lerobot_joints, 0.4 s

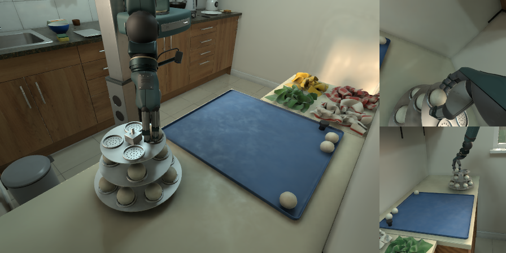R joints 53 43 109 -10 0, 412 -448 176, 0 0 -100, 60 -80 0, 49, tips 15 15 125, 21 79 126, 4 79 126. Torso joints 827. Base. Camera 701 -770 494, -40 70 -59, 85 52 3
{"j1.pos": 53.4, "j2.pos": 43.2, "j3.pos": 109.4, "j4.pos": -9.5, "j5.pos": 0.0, "grip.pos": 51, "thumb_x.pos": 15.1, "thumb_y.pos": 14.9, "thumb_z.pos": 125.0, "index_x.pos": 20.8, "index_y.pos": 78.8, "index_z.pos": 125.5, "middle_x.pos": 3.9, "middle_y.pos": 79.1, "middle_z.pos": 125.6, "t1.pos": 827.0, "forward.pos": 0.0, "left.pos": 0.0, "turn_left.pos": 0.0}

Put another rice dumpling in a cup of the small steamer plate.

{"j1.pos": 51.2, "j2.pos": 42.4, "j3.pos": 108.1, "j4.pos": -7.8, "j5.pos": 0.6, "grip.pos": 51, "thumb_x.pos": 15.1, "thumb_y.pos": 14.3, "thumb_z.pos": 124.9, "index_x.pos": 20.7, "index_y.pos": 78.9, "index_z.pos": 125.5, "middle_x.pos": 4.4, "middle_y.pos": 79.1, "middle_z.pos": 125.6, "t1.pos": 826.9, "forward.pos": 0.0, "left.pos": 0.0, "turn_left.pos": 0.0}
